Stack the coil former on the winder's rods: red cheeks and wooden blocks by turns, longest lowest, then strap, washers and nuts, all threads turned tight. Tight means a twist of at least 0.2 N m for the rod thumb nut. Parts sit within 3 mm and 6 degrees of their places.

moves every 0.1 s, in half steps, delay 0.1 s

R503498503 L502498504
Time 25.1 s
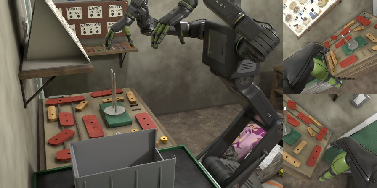C524 R475595615501600500406501466096t515488623i521606624m504606625r487607622l472604602e511586688 L527572538499600500594501534096t515512623i521394624m504394625r487393622l472396602e606565512

R503492503 L502492504
R501480501e500482500 L503480503e497482500
R500464503e500466500 L503462503e500464500
R500450503e501454499 L500448503e499454501
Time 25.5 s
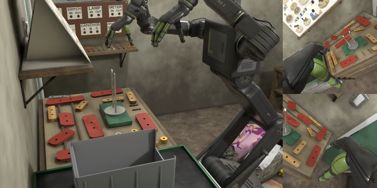C524 R475591615501600500406501466096t515488623i521606624m504606625r487607622l472604602e511582688 L527568538499600500594501534096t515512623i521394624m504394625r487393622l472396602e606561513

R502446504e500454497 L500448503e494456503
R503450503e500456497 L503450503e496458502
R503458503e500460500 L503458503e500460500
R501462501e500464500 L503462503e500462500
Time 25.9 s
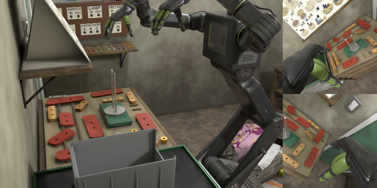C524 R475581615501600501406501466096t515488623i521606624m504606625r487607622l472604602e511572687 L527558538499600500594500534096t515512623i521394624m504394625r487393622l472396602e605552513

R501464501e500466500 L503462503e499464499
R503472503e499470501 L500470503e500466497
R502486504 L500486503
hold
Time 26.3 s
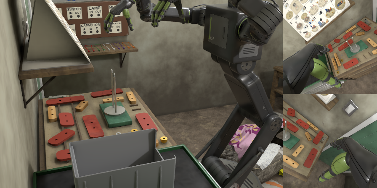C524 R475575615501600500406501466096t515488623i521606624m504606625r487607622l472604602e510566688 L527552538499600500594501534096t515512623i521394624m504394625r487393622l472396602e606545512

hold
hold
hold
R508506518t500506501i500494501m500493500r500493500l500495503
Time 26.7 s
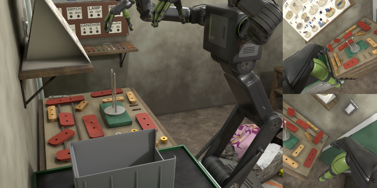C524 R475576615501600501406501466096t515488623i521606624m504606625r487607622l472604602e510567688 L527552538499600500594500534096t515512623i521394624m504394625r487393622l472396602e606545512

R515516537t500512501i500488501m500488500r500488500l500491505
R521526560t500508501i500493501m500489500r500489500e505514569
R528532574t500506500i500495500m500495500r500495500l501496502e510516584
R533540583t500506501i500497500r500498500l501498501e516526593
